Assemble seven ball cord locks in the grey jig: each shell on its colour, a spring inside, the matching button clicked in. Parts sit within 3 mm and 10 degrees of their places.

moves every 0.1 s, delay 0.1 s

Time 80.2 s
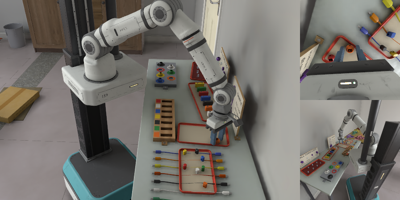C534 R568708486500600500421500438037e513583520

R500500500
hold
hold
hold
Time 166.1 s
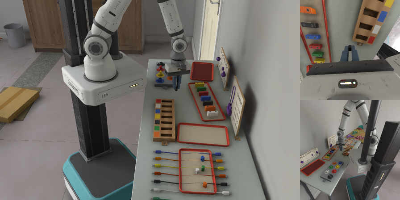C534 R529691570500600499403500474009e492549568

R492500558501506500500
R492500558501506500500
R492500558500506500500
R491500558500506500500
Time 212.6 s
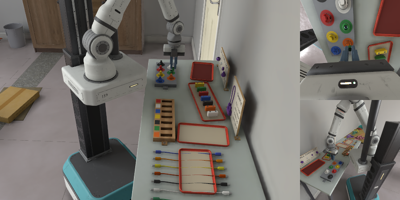C534 R528692622500600500600500495009e490554598

R497512533501499500500
R499516515
R500512504
R501505501500500500500
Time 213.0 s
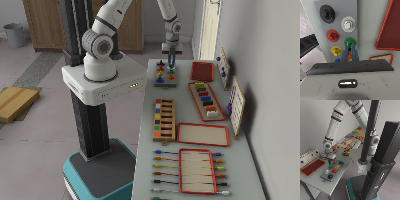C534 R528697631500600500600500496009e492558604

hold
hold
R500505500
R499509500
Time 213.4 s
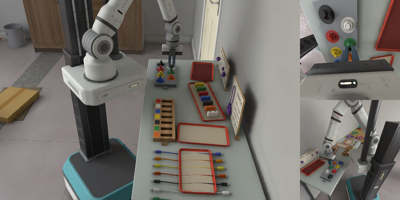C534 R528698631500600500600500496009e492559605

R499512500
R500512500
R500512500
R500512500
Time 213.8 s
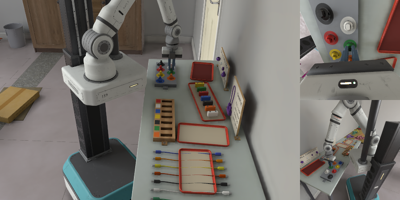C534 R527702632500600500600500496009e495561607

R500512499
hold
hold
R500506499
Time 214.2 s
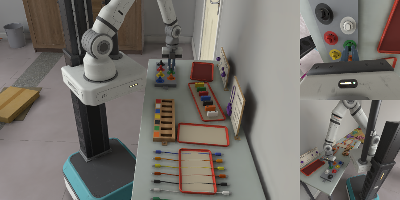C534 R528702632500600500600500496009e495561607

R500502499500500500511
R500501499
hold
R500500500
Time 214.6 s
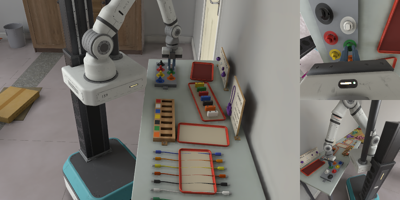C534 R528702631500600500600500496020e494561606

hold
hold
R500500500
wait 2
R500492500500500500540
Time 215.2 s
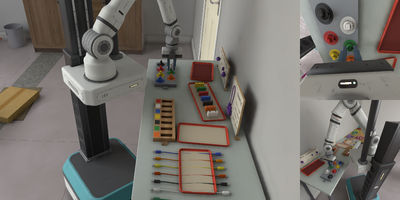C534 R528702632500600500600500496020e494561606

R500481500500500500540
R500468500500500500540
R500459500500500500540
R501454500500500500540
